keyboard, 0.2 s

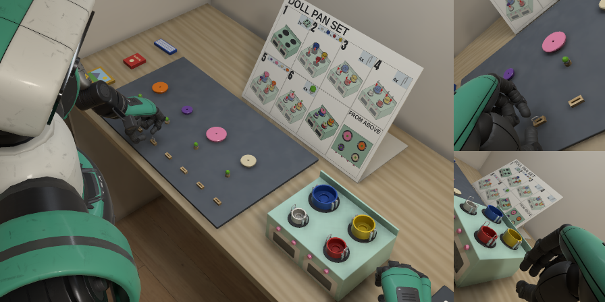R 273 892 536, 4 86 50, 7 -50 86, 12, tips 15 33 124, 21 60 125, 4 61 125, -12 61 122, -28 63 109. L -189 992 1021, 5 100 3, -72 6 -69, 5, tips 17 -32 106, 18 -61 108, 7 -44 74, -9 -40 66, -21 -39 60. Base. Camera 1029, 0 71 70, 100 0 0

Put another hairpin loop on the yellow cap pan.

L> d7 f9 w6 q1 x1
